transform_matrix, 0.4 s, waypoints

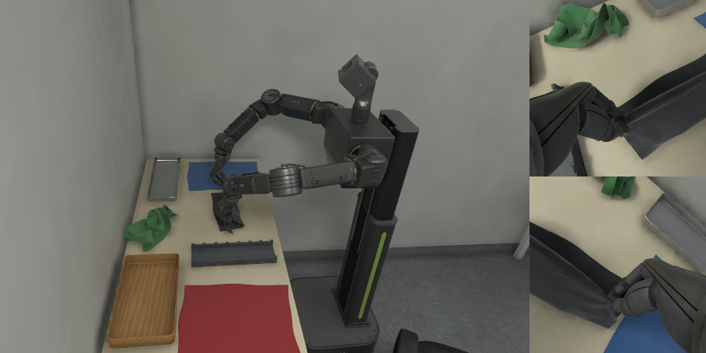R 534 -249 63, -46 14 -88, 89 4 -46, 0, tips 13 34 105, 18 42 106, 4 40 106, -10 38 102, -23 40 92. L 523 -6 74, -42 -35 -84, -89 -4 46, 0, tips 13 -33 105, 18 -42 105, 3 -40 106, -10 -38 103, -23 -40 92. Base. Camera 636 1297 1069, -16 -84 -52, -99 14 7
right matrix: 0.031 0.889 -0.457 0.534 0.989 0.038 0.142 -0.249 0.143 -0.456 -0.878 0.063; gripper: 0.000; thumb: 0.013 0.034 0.105; index: 0.018 0.042 0.106; middle: 0.004 0.040 0.106; ring: -0.010 0.038 0.102; little: -0.023 0.040 0.092
left matrix: 0.189 -0.888 -0.419 0.523 -0.937 -0.035 -0.348 -0.006 0.294 0.458 -0.839 0.074; gripper: 0.000; thumb: 0.013 -0.033 0.105; index: 0.018 -0.042 0.105; middle: 0.003 -0.040 0.106; ring: -0.010 -0.038 0.103; little: -0.023 -0.040 0.092
base: 0.000 0.000 0.000

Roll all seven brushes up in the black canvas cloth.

right matrix: 0.069 0.858 -0.509 0.556 0.987 0.017 0.163 -0.246 0.148 -0.513 -0.845 0.045; thumb: 0.017 0.068 0.085; index: 0.015 0.023 0.095; middle: 0.004 0.029 0.100; little: -0.023 0.041 0.092
left matrix: 0.201 -0.856 -0.477 0.546 -0.929 -0.012 -0.369 -0.002 0.310 0.517 -0.798 0.051; thumb: 0.017 -0.066 0.086; index: 0.015 -0.023 0.095; middle: 0.005 -0.029 0.100
